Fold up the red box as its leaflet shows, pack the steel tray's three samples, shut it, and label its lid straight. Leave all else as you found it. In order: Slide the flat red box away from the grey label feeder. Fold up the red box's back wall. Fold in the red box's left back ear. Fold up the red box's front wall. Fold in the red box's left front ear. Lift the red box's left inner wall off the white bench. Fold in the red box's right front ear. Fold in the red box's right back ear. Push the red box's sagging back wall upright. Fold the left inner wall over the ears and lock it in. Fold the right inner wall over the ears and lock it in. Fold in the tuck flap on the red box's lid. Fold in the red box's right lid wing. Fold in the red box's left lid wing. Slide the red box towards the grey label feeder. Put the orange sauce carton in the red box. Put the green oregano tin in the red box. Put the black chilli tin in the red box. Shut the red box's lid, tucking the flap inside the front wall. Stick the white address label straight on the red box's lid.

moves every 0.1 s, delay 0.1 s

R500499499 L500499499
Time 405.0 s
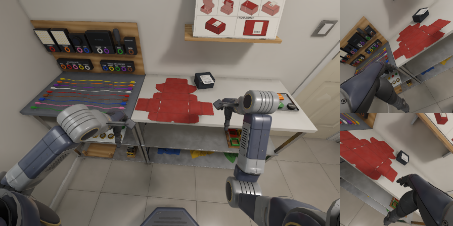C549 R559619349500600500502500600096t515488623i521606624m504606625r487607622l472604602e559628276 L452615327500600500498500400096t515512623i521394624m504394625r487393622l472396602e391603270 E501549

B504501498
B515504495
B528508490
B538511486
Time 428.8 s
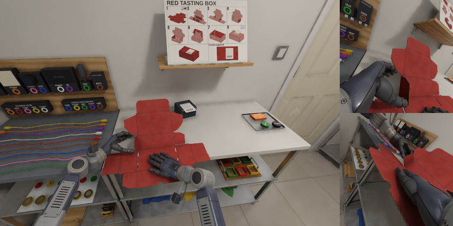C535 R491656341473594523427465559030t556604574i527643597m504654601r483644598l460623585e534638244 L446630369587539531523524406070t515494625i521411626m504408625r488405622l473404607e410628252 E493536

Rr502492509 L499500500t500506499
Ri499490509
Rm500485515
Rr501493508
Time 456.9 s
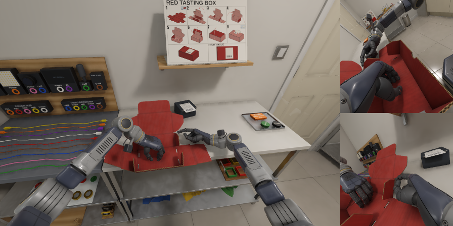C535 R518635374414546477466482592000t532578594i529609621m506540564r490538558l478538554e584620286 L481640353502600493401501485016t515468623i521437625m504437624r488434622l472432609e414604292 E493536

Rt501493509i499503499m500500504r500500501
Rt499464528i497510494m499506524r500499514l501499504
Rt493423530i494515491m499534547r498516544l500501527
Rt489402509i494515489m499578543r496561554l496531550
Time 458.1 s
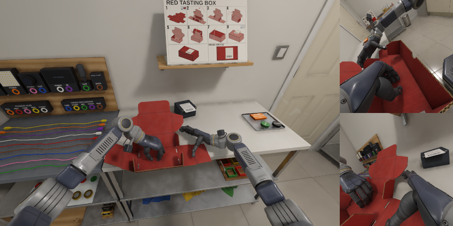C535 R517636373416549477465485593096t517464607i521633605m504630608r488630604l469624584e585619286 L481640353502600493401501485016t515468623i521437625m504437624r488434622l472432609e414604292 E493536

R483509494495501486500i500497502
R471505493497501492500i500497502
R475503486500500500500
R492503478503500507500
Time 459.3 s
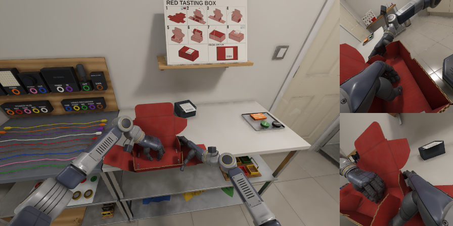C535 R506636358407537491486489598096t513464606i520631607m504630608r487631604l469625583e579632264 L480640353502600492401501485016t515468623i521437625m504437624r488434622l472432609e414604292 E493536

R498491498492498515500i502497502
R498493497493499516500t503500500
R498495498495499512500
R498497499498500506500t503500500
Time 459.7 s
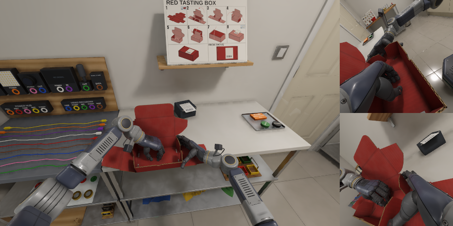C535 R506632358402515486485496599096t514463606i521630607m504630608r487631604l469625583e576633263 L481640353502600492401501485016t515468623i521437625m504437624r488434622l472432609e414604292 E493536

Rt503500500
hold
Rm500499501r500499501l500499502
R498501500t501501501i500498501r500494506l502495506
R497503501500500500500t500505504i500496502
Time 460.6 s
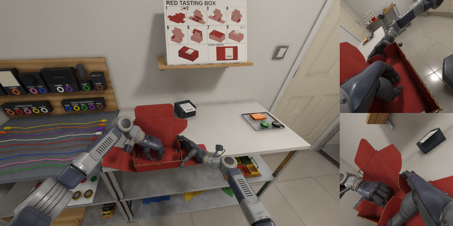C535 R506633358402511486485495599096t516466608i521629608m504628609r487624610l471620589e575634264 L480640353502600493401501485016t515468623i521437625m504437624r488434622l472432609e415604292 E493536

R498507500499500501500i500497502m500499501r500499501l500499501
hold
hold
R498502500
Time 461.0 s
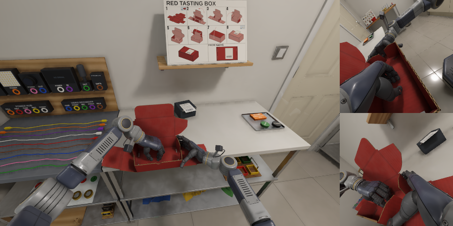C535 R506633359402513486485495599096t515466608i522629608m504627610r487624611l471620590e575634264 L480640353502600493401501485016t515468623i521437625m504437624r488434622l472432609e415604292 E493536

R498496500
R498498500t501502501e502499501
R498506500i500497502
R498508499i500497502
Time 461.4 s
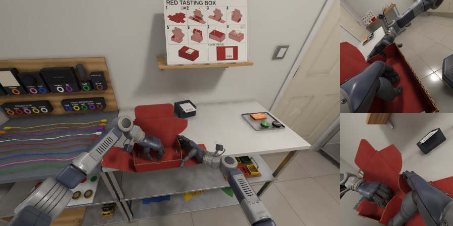C535 R506632358402511486485495599096t515466608i521628608m504627610r487623611l471619590e575634264 L480640353502600493401501485016t515468623i521437625m504437624r488434622l472432609e414604292 E493536

R498507499
hold
Rt500501501l500499501
R500500500500500500500
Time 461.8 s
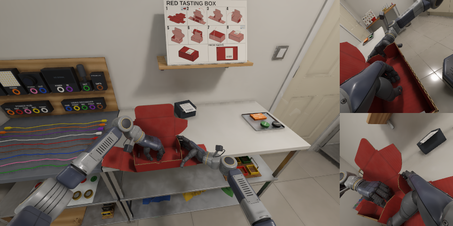C535 R506633359402512486485495599096t515466608i521628608m504627610r487623611l471619590e576633265 L481640353502600493401501485016t515468623i521437625m504437624r488434622l472432609e415604292 E493536

hold
R499501500
Rl500501499
hold
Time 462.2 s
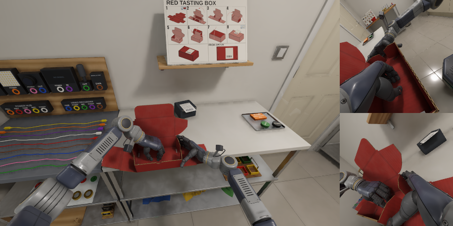C535 R506633358402513485485495599096t515466608i521627609m504627610r487623611l471619590e576633264 L481640353502600493401501485016t515468623i521437625m504437624r488434622l472432609e415604292 E493536

R499500500500500500500
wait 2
Rt499501501
L498503499
Ri500497502 L498489499t500504501i500497500m500496501r500499500l500499500
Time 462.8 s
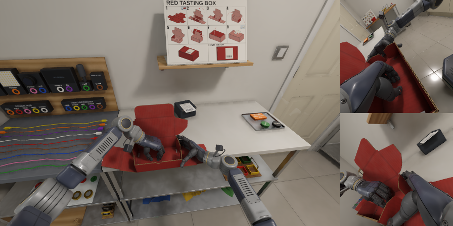C535 R506632358402513485485495599096t515466609i521627609m504627610r487623611l471620590e576633264 L480640353501600492401500485019t515470624i521436625m504436625r488434622l472432609e415603292 E493536

Rl500499501 L497471498500499500500t500505501i500495500m500495501r500497500l500497500
Rt500502501i500497502m500499501 L495452495501499498500t500505500i500495500m500495500r500496500
Rr500499501 L489444491502499497500t500504500l500497500e485482502
R500500498 L482443489503498496500e480483498
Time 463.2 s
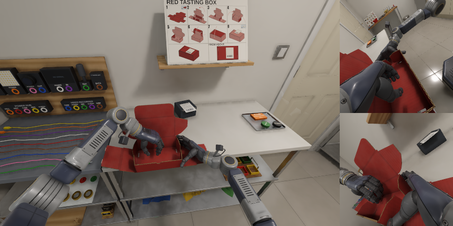C536 R506632358402513486485495599096t514467609i521626610m504627611r487623611l471619591e576633263 L478622351504600494401503484028t515475624i521431625m504431625r488430622l472429609e410598292 E493536

L473449489503497494500e478491490
L458463489505495488500e475506477
L445477490506494483500e473519464
L437486490506494481500e478524461
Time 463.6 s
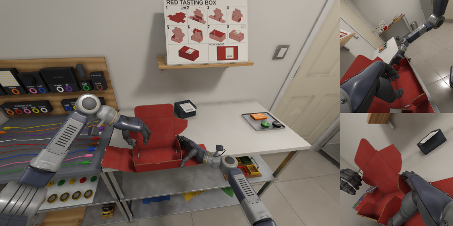C536 R506633358402513485485495599096t514467609i521626610m504626611r488623612l471619591e576633264 L458604346525597504406525477030t515475624i521431625m504431625r488430622l472428609e399600282 E493536

L435490491507494481500e485523463
L437492491507494481500e490519468
Rt500501501 L443497492506494482500e495517472
L455511493506492483500
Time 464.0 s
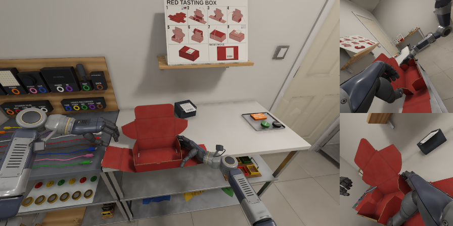C536 R506632358402513485485495599096t514467609i521626610m504626611r488622612l471619591e576633264 L434601344548586516418550473030t515475624i521431625m504431625r488430622l472428609e395609267 E493536

L468525494507489484500
Ri500497502 L479535496507488484500
L488534497506490487500
L495520498503494493500
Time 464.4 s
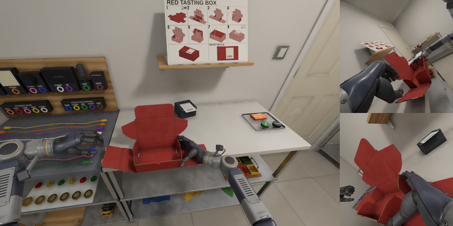C536 R506632358402513485485495599096t515467609i521626610m504626611r488622612l471619591e576633264 L424614342563569535439572467030t515475624i521431625m504431625r488430622l472428609e403623255 E493536

hold
hold
Ri500497502
hold
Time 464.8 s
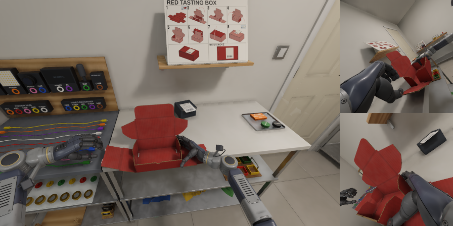C536 R506632358402513486485495599096t515467609i521626610m504626611r488622612l471619591e576633264 L424615343563569535439572467030t515475624i521431625m504431625r488430622l472428609e404624254 E493536

hold
L501499498
hold
hold
L490517501501507497500t500499500i500501500m500501500r500502500l500502500
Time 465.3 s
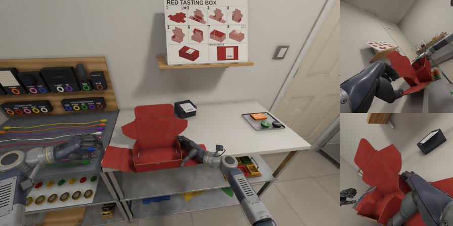C535 R506632358402513486485495599096t515467609i521626610m504626611r488622612l471619591e576633264 L423616342564569534439572468030t515475624i521431625m504431625r488430622l472428609e404624254 E493536

L486534503503512494500t500498500r500504500l500504500
L510535505503508495500t501488498i500506499m500503500e503499510
L538524505501503499500t500499500i500501500m499500500e514510499
L544492503499505501500t501489498i500506499m500503500
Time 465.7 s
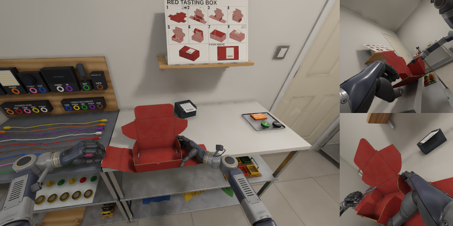C536 R507632358402513486485495599096t515467609i521625610m504626611r488622612l471619591e577633263 L429628344571564529440577476020t516469623i521435625m504433625r488434622l472432609e406624258 E493536

L537461501499508502500t499503501i500500501
L536455503500510503500t500495499i500503500r500504500l500504500
L540463506499511503500t501488496i500507498m500504498r500501500l500501500
L544472509499511503500t500503501i500499500m500500501
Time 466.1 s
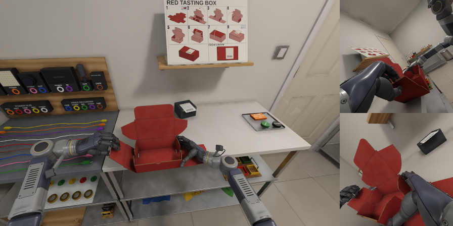C536 R506633358402513485485495599096t515467609i521625611m504626611r488622612l471619591e576633264 L446612346572568517434574484014t515465623i521438625m504435625r488436622l472434609e406620266 E493536

L546480510500510503500t499508502m500499501r500498500l500498500e502486526
L546489508500505502500t499513503e506492518
Rt501502501 L543498505t499508502e512502509
L537512503501500497500t500505501e516509502
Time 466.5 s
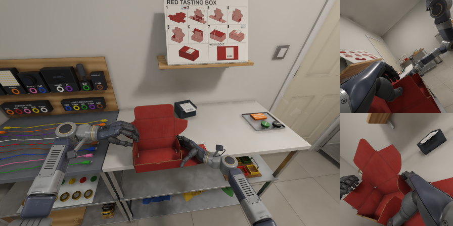C536 R506633358402513486485495599096t515467609i521625611m504626611r488622612l471619591e576633264 L465607349571570510431571490025t515475625i521435625m504434626r488434622l472432609e409617274 E493536

L527523502501500496500t500501500
L495520499
L462513494500500502500t501499500
L449511492500500503500t501500500
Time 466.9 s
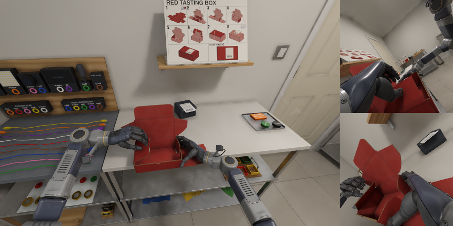C536 R506633358402513485484494599096t515467609i521625611m504626611r488622612l471619591e576633264 L464615349572569511432573491024t515474625i521435625m504434626r488434622l472432609e410620272 E493536

L453515493499500502500
L460523494499500502500t500498500e487495495
L468527495500500503500t500498500
L481518496
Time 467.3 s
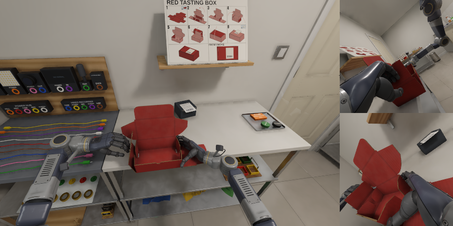C536 R506632358402513485485494599096t515467609i521625611m504626611r488622612l471619591e576633264 L445625347569571510429570490023t515473625i521435625m504434626r488434622l472432609e406618269 E493536

hold
hold
Rt500502502
R500501499 L504498500m500500499
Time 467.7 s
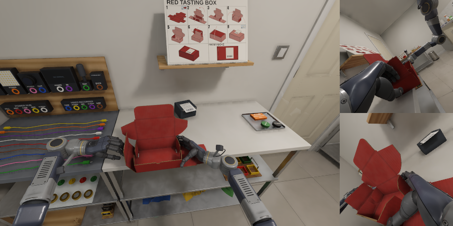C536 R506632358402513485485494599096t515468609i521625611m504626611r488622612l471619591e576633264 L444626346569572510429570490023t515472625i521435625m504435626r488434622l472432609e405618269 E493536

R498506498497500503500 L519492501
R497512498495500505500m500499501r500499500l500499501 L534488502500500501500
R497513498l500498502 L535492503499500507500
Rt500504503l500499501 L528500504498500514500m500500501
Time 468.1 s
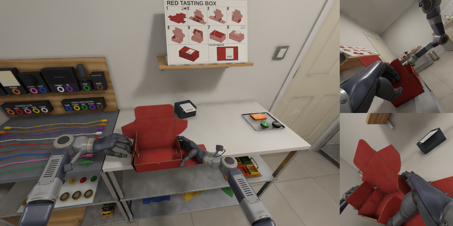C535 R506633359402513485484495599096t515468610i521625611m504626612r488622612l472618591e576633265 L457622348563577509424564489021t515472625i521437625m504435625r488434622l472432609e408619271 E493536

R497512498 L520505504497499518500
Rr500500501 L515509503497499520500e493489509
L511511502497500521500i500496501
L507512501497500521500i500499501m499497502
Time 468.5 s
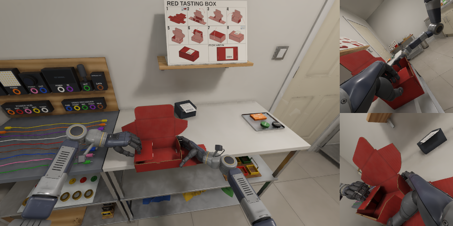C535 R506633359402514485484495599096t516469611i521625611m504625612r488622613l472618591e576633266 L461626349538592506409538487023t515472625i521434625m504435625r488434622l472432609e406615275 E493536

L505514501496500521500m499497502
Rr500499500l500499501 L505515502496500521500i500501500
L505521501497500521500
L504526501497500520500t500498499i500502499m500501500
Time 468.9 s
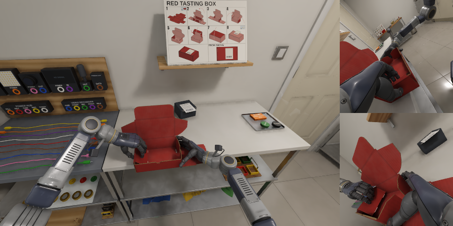C535 R506633359402515485484495599096t516469611i521625611m504625612r488621613l472618591e576633265 L462632349511599502402512486026t515474625i521433626m503433626r488434622l472432609e405609281 E493536

L502519501498500513500i500502499m501502500
Rt499502501 Li500502499m501502499
Lt500497499i500502499m501502499
hold
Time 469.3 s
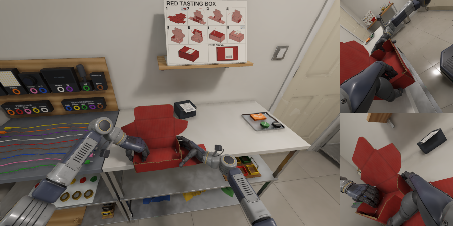C535 R506633359402515485484495599096t515469611i521625611m504625612r488621613l472618591e576633265 L462636349500600500401500486024t515473624i521434625m504434626r488434622l472432609e406608283 E493536

Li500501500r500503500l500502500
Lt500494499i500502500m500503499r500505500l500505500
L500501501t501490498i500504499m500504499
Lt501488497i500506499r500502499
Lt501490498i500504499r500503499
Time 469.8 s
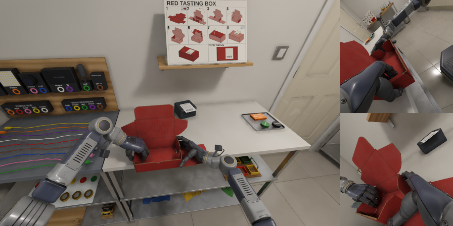C535 R506633359402515485484495599096t515469611i521625611m504625612r488621613l472618591e576633265 L462637349500600500401500486020t515471624i521436625m504436625r488437622l472437609e406608283 E493536

Lt500492498
Lt500495499i500501500m500501500r500501500
Lt500497499i500499500
L501501501t500491497i500503499m500502499r500502499
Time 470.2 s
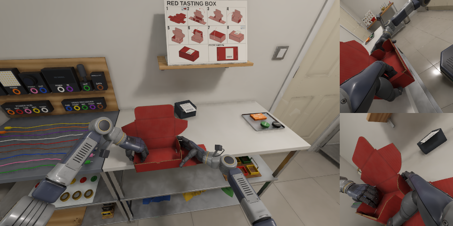C535 R506633359402515485484495599096t515469611i521625611m504625612r488621613l472618592e576633265 L462637349500600500401500486019t516471624i521437625m504436625r487438622l472437609e406608283 E493536

L500501500t501480493i499508497m500504498r500503499
L499501500t502472490i499513496m500506498r500504499
L499500500
L499500500m500506498r501504499l500502500
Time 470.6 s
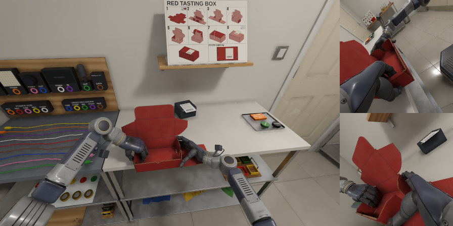C535 R506633359402515485484495599096t515469611i521625611m504625612r488621613l472618592e577633265 L461637349500600500401500486011t515466623i521440624m504439624r487440621l472437609e406608282 E493536

L501500500t503478491i500510497m500505498l500503500
L502499501t502479491i500510496m500505498l500504500
hold
Li499511496m500506498
